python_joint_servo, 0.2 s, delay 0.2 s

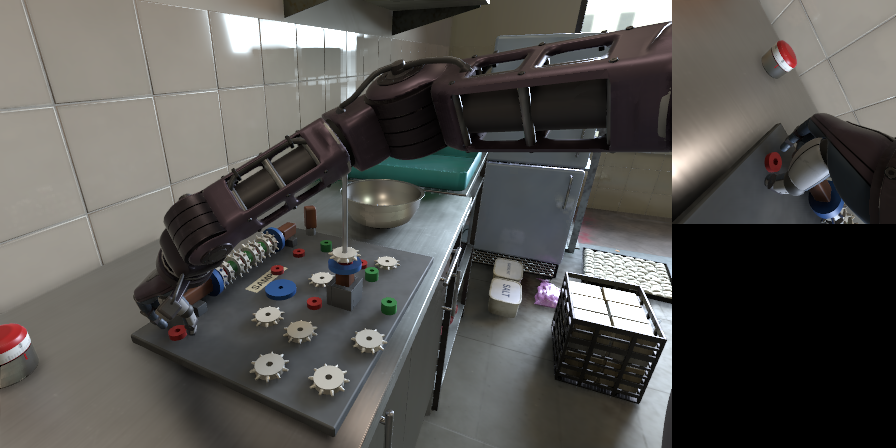R joints 85 9 -116 71 50 -48 59, 613 23 33, 10 -22 -97, 91 42 0, 22, tips 12 15 105, 13 63 106, 5 37 62, -8 34 55, -18 33 50. Torso joints 764. Base. Camera 156 186 372, 62 -68 -40, -74 -67 -1
arm.servo_j([1.482, 0.156, -2.020, 1.239, 0.868, -0.832, 1.024])
arm.gripper.move(0.022)
arm.move_thumb(0.012, 0.015, 0.105)
arm.move_index(0.013, 0.063, 0.106)
arm.move_middle(0.005, 0.037, 0.062)
arm.move_ring(-0.008, 0.034, 0.055)
arm.move_little(-0.018, 0.033, 0.050)
torso.move(0.764)
base.move(0.000, 0.000, 0.000)

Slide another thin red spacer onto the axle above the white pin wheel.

arm.servo_j([1.468, 0.151, -2.020, 1.224, 0.857, -0.824, 1.026])
arm.gripper.move(0.010)
arm.move_thumb(0.013, 0.022, 0.103)
arm.move_index(0.013, 0.057, 0.104)
